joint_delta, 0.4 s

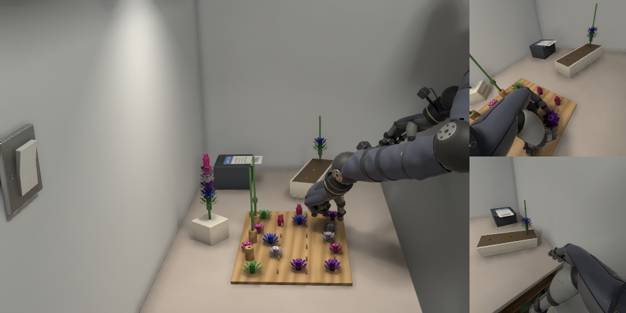R joints -33 18 -24 135 -29 -60 85, 336 -147 104, 34 37 -86, 78 -63 3, 96, tips 15 -12 123, 21 106 124, 4 106 125, -13 107 122, -28 104 102. L joints 16 54 -51 99 66 -29 14, 442 194 35, -14 -40 -91, -94 34 0, 18, tips 15 -23 124, 15 -69 125, 7 -43 66, -10 -41 59, -21 -40 53. Torso joints 773. Camera 115 1601 652, 36 -88 -30, -93 -37 -5

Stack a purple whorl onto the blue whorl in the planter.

R501500500500501500500500t500500500i500500500 L536498540607411386646485t501489498i502511498m500499498r499499498l500499498
